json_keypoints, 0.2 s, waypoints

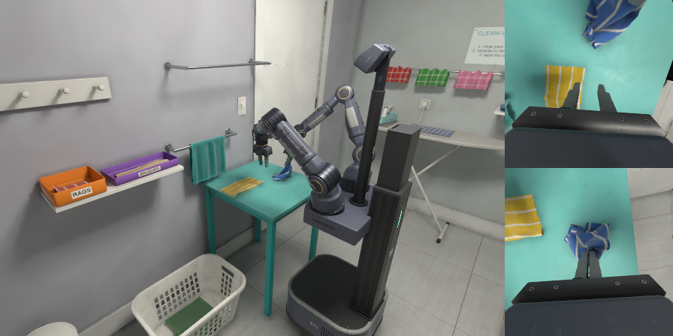R 481 -115 123, 30 -3 -95, -10 -100 0, 2. L 542 48 142, 0 -17 -99, -100 -2 0, 34. Base. Camera -467 1231 796, 62 -67 -40, -73 -68 1
{"right": {"points": [444.3, -111.6, 237.3, 481.8, -104.1, 123.0, 479.6, -126.2, 123.0]}, "left": {"points": [542.2, 68.0, 260.7, 515.6, 47.6, 142.3, 569.3, 48.7, 142.3]}, "base": [0.0, 0.0, 0.000]}

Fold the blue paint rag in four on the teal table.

{"right": {"points": [407.3, -113.7, 215.0, 435.7, -105.0, 98.2, 433.4, -128.2, 98.2]}, "left": {"points": [559.5, 47.6, 250.7, 532.7, 35.7, 131.2, 586.4, 37.1, 131.1]}, "base": [-0.1, 0.2, 0.000]}
